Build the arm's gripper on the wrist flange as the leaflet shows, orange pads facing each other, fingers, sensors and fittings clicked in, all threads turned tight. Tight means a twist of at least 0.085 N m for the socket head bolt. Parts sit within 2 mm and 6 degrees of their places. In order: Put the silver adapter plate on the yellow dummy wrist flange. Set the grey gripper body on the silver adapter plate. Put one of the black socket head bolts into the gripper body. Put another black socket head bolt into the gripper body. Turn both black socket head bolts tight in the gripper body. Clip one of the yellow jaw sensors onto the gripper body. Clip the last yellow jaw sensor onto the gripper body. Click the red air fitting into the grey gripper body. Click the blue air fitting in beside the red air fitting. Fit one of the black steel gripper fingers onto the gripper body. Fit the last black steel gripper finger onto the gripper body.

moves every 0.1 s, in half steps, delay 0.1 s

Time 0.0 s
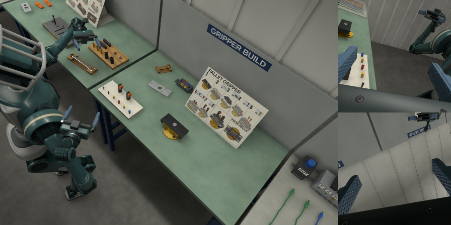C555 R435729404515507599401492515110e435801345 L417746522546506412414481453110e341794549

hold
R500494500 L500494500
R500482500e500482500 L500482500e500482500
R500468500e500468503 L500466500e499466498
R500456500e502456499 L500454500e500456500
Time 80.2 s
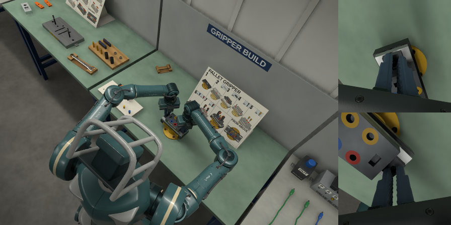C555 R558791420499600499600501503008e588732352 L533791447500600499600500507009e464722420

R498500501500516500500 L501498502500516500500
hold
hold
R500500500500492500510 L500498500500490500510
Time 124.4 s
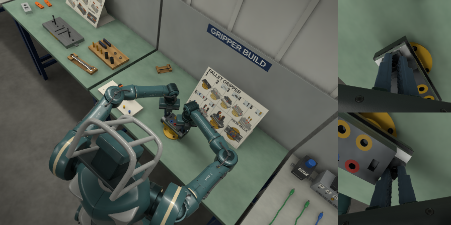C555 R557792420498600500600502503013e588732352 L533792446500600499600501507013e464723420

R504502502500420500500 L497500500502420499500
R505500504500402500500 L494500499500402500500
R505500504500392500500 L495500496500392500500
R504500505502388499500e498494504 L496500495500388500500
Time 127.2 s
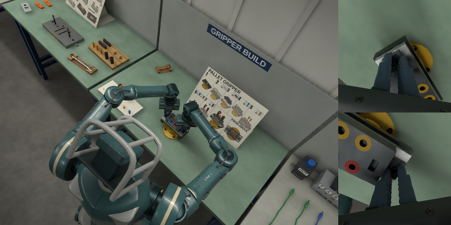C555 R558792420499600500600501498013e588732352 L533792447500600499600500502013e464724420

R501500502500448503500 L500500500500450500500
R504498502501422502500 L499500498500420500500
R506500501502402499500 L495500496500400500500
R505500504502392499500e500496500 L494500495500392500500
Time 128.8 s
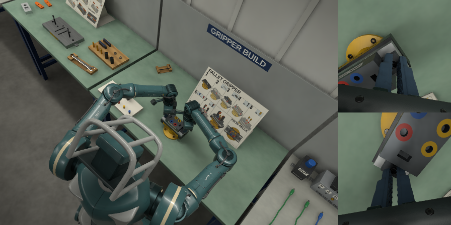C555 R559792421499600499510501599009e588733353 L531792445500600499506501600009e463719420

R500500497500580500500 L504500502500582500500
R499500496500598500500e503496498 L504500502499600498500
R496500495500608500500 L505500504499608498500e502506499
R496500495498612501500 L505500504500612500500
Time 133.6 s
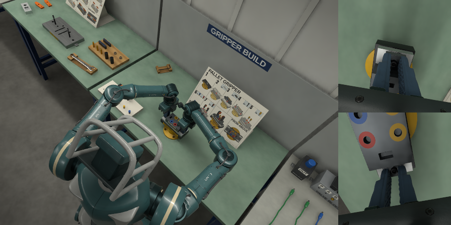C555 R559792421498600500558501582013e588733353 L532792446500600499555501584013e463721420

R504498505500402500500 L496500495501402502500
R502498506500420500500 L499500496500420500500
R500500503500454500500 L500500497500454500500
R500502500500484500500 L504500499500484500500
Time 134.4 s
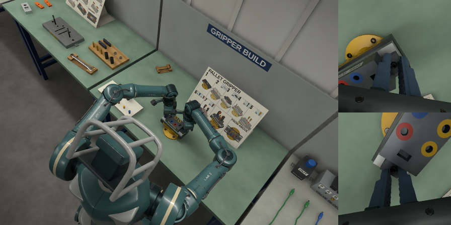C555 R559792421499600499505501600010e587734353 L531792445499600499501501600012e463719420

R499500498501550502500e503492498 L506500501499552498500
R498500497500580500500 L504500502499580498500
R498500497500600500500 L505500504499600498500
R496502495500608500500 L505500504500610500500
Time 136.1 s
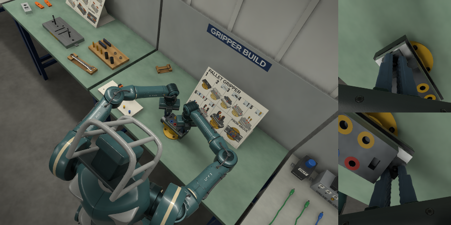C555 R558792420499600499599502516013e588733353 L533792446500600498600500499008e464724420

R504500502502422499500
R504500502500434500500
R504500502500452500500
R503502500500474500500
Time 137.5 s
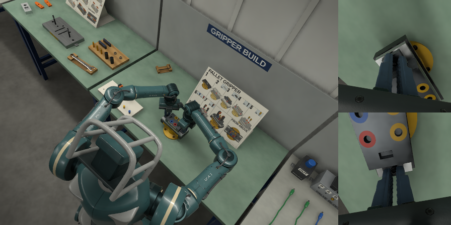C555 R558792421499600500573501569008e588734352 L533792446500600498600500499008e464724420

R499502498498524501500e500490500
R499502498498536501500
R498502497498544501500
R498502497500548500500
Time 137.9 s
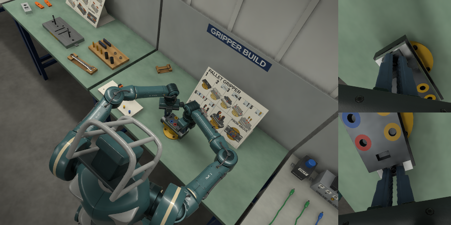C555 R558791420498600500585501553008e588732352 L533792446500600498600500499008e464725420

R498502497498546501500
R496502498498540501500
R497502500498524501500
hold
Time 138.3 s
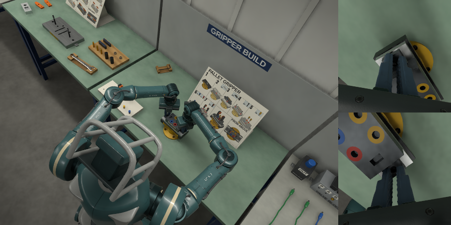C555 R558791420499600500597501524008e588733352 L533792446500600498600500499008e464725420

R499502498500502500500
hold
hold
R497502500498510501500
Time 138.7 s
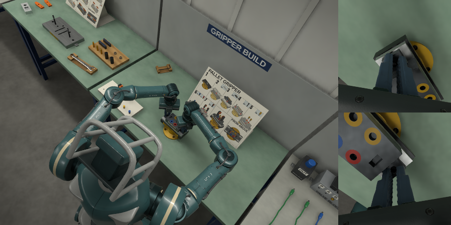C555 R558791420499600500597501522008e588733352 L533792446500600498600500499008e464725420

R497502500498518501500
R497502500498514501500
hold
hold
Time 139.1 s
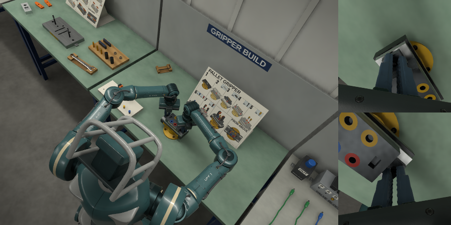C555 R558791420499600499599501513008e588733353 L533792446500600498600500499008e464725420

R497502500501510502500
R497502500501518502500
R497502500498512501500
hold
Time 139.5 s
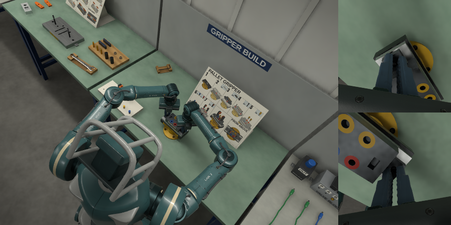C555 R558791420499600500600501505008e588733353 L533792446500600498600500499008e464725420

hold
R497502500501510502500
R497502500501518502500
R497502500498512501500
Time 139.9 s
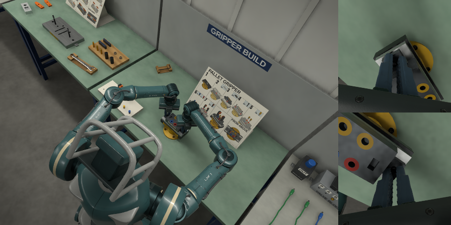C555 R558791420499600500600501499008e588733352 L533792446500600498600500499008e464725420

hold
hold
R497502500501492502510
R499502498501480502505
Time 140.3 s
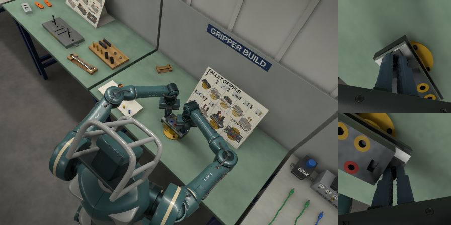C555 R558791420499600500600501496008e588733352 L533792446500600498600500499008e464725420

R503502500500450500500e500496500
R502502503500422500500
R505500504500406500500
R507502502500402500500
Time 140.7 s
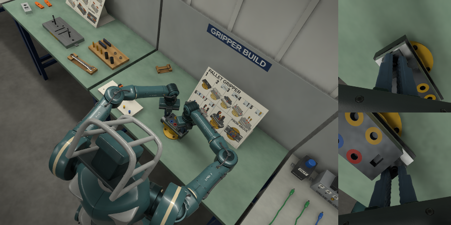C555 R558792420499600500592501539013e588733352 L533792446500600498600500499008e464724420

R505500504500404500500e500494500
R504500505500414500500
R502500503500446500500
R501500502
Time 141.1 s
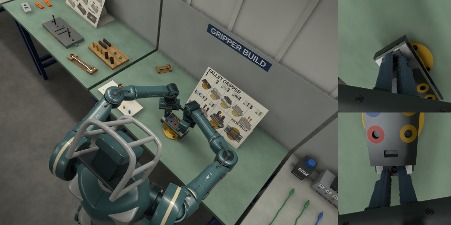C555 R559792421498600499548501588013e588733353 L533792446500600498600500499008e464724420

hold
hold
R501500502500500500487
hold
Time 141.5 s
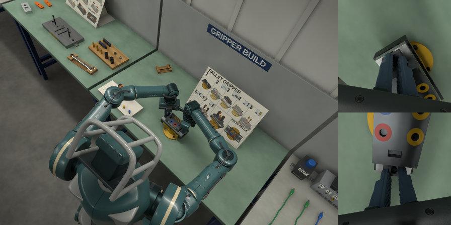C555 R559792421498600499545501589012e588733353 L533792446500600498600500499008e464724420

hold
hold
R500500500500502500500
R500500500500504500500
R500500500500512500500
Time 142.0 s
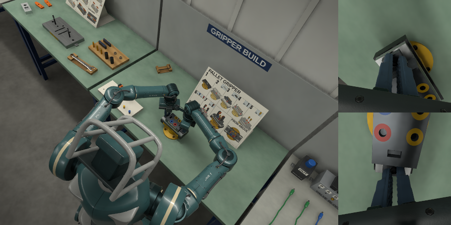C555 R559792421499600499546501589008e588733353 L533792446500600498600500499008e464724420

R502500499500526500500
R500500497500534500500
R499500498500538500500
R499500498500540500500
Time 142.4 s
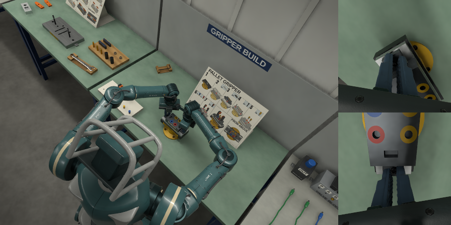C555 R559792421499600500562501578008e588733353 L533792446500600498600500499008e464724420

R499502498498538501500
R499502498498530501500
hold
R499502498500504500500
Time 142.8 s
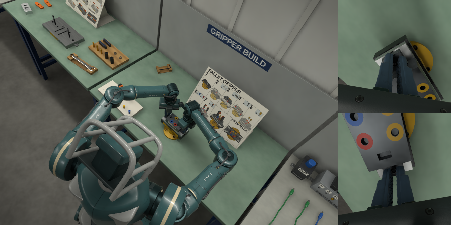C555 R558792421499600499579501561008e588734353 L533792446500600498600500499008e464724420

hold
hold
R499502498498500501510 L504500502502500499510
R499502498498500501506 L504500502502500499506
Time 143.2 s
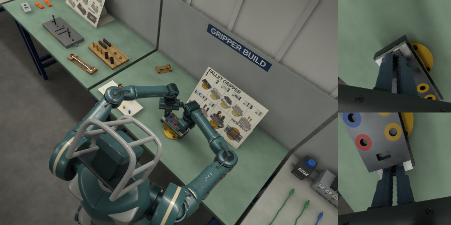C555 R558792421499600500580501561008e588734353 L533792446500600498600500499008e464724420

R500502500500500500500
R504502502
R503496500 L508496501
R503488500e502486499 L508488501
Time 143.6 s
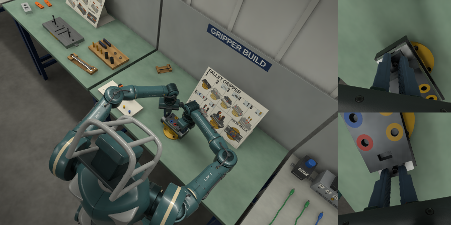C555 R558792420499600499580502560014e588734353 L532792446499600499600501498013e464724420

R506470501503500498500 L503468500502500496500
R509444498511500494500 L494444499505506494500
R522438493522500489500 L470438503512514489500
R543452487531500482500 L438456511518520484500e393446528
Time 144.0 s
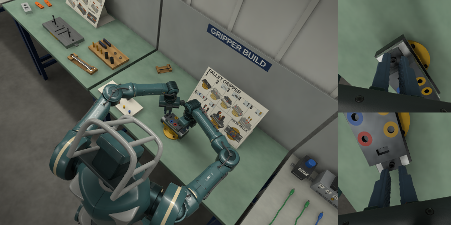C555 R560783420502600506580495560014e591728349 L532784447503600502600497494014e457717422

R559468485537500479500 L416474515521526482500
R574480479543500477500 L402486516525528484500
R584486472545500476500 L395496517526528485500
R590488467544500475500e544506392 L389504516526528485500
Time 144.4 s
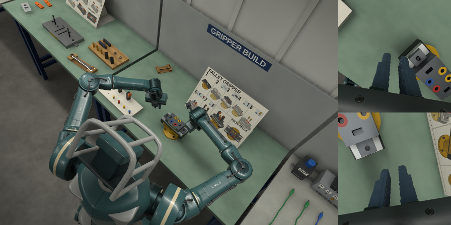C555 R575777416519592535576464554014e603727330 L512778451518597519596487474014e426710426

R586488468539500478500 L390512518525528486500
R564488475526500485500 L392520516526528488500e364522470
R540492483514500492500 L393524518530526490500
R517496492 L396532521533524490500
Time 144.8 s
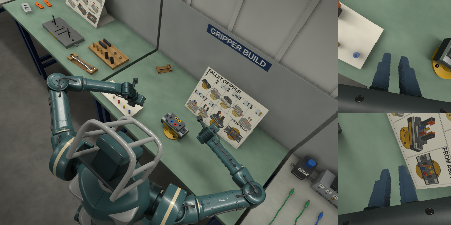C555 R591774409531577556570442542014e608728312 L488781455533588533586486451014e395715419

R504500499502500499500 L402542524533524490500
L416554525533524490500
L435558524530520493500
L464548515522514496500
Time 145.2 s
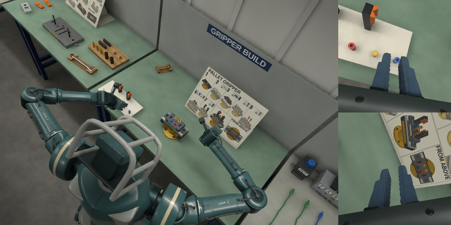C555 R592774409532576557569440541014e608729311 L468791460547575547575495434014e375727407

L487536510513508498500
L499518506
hold
hold
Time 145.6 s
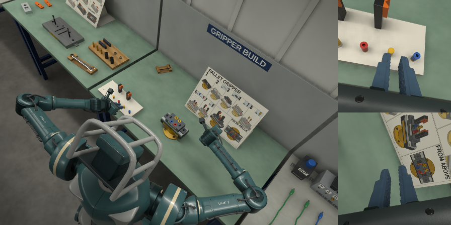C555 R592774409532576557569440541014e608729311 L465798462550570551571499430014e374730406

L500500500501500502512
L502506506501498502500
L504512512
Re502500499 L509520518e515512514
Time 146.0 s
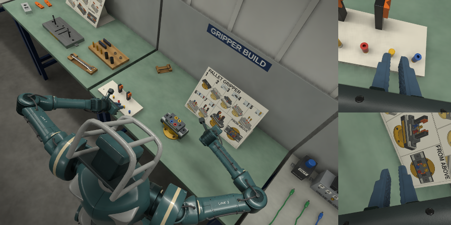C555 R592774409532576557569440541014e608729311 L465799463549570552572500431014e375730407

L512528523500498500500e520518517
L516530521e523516518
L516524518
L512516513
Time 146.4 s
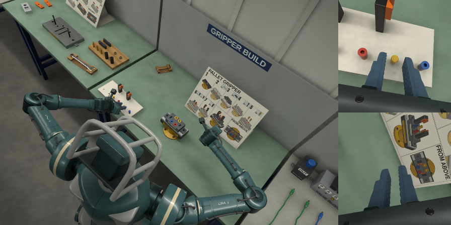C555 R592774409532576557569440541014e608729311 L468805468549570552572500431026e380733412

L506512508
hold
L501502502
hold
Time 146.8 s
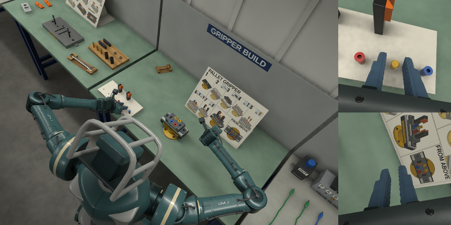C555 R592774409532576557569440541014e608729311 L469806469549570552573500431026e381734413

hold
L500500500500500500474
hold
hold
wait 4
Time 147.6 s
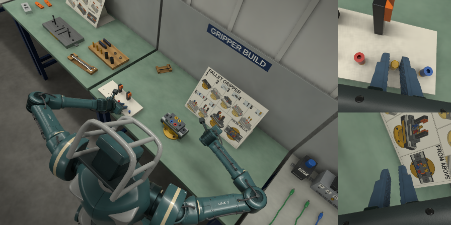C555 R592774409532576557569440541014e608729311 L469806469549570552573500431011e381734413

hold
L500498500
L500492500
L502478499
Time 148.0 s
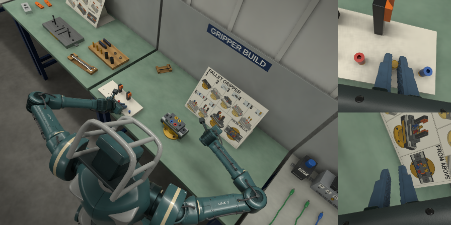C555 R592774409532576557569440541014e608729311 L469806469549570552573500431010e381734413

L508450497
L521424492
L548414481500502500500e512468509
L573420470e536466525
